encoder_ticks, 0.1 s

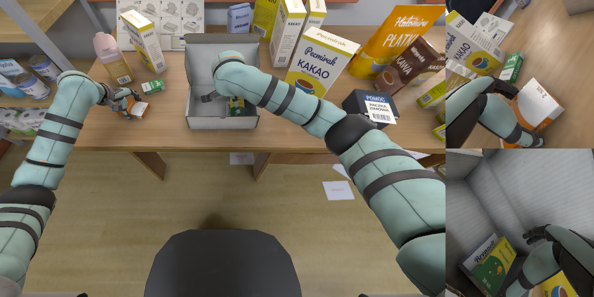R joints 76 25 -52 90 67 -125 99, 600 -48 835, 1 -27 -96, 100 1 0, 81, tips 12 -19 100, 18 97 99, 3 96 102. L joints 39 45 -7 89 69 -84 28, 616 337 772, 0 0 -100, -98 21 0, 67, tips 13 0 104, 18 -79 106, 4 -80 105. Torso joints 158. Base. Head 0 48. Camera 193 1 1250, 47 0 -88, 0 -100 0
2908,2332,1459,3070,2813,631,3175,81,12,-19,100,18,97,99,3,96,102,2493,2556,1973,3062,2834,1091,2367,67,13,0,104,18,-79,106,4,-80,105,158,0,0,2048,2049,2595

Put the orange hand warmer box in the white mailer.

2925,2343,1468,3111,2882,556,3229,81,12,-18,99,18,97,99,3,97,101,2493,2555,1972,3060,2835,1091,2366,58,13,-5,104,18,-75,106,4,-75,106,158,0,0,2048,2050,2595
